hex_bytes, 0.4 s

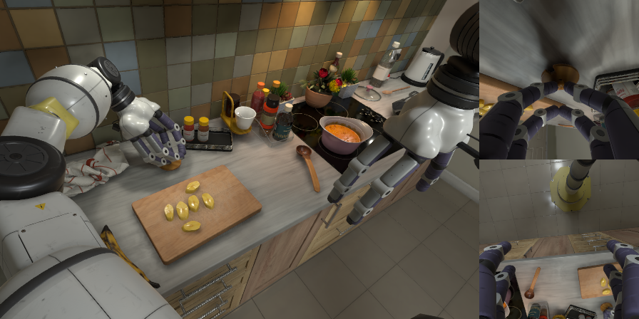R 382 421 405, 0 100 0, -88 0 -47, 202, tips 29 -117 235, 29 116 235, -29 116 235, -29 -116 235. L -147 675 724, 60 80 -1, 12 -7 99, 10, tips 29 21 234, 29 -14 234, -29 -11 233, -29 11 233. Camera 1637, 9 68 73, 99 -13 0

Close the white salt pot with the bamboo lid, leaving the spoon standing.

8008008008008008000008008008008008008008008008008008008004DC93179F76280D726FFF8007E77F58008197F380081E7F58007E27F5
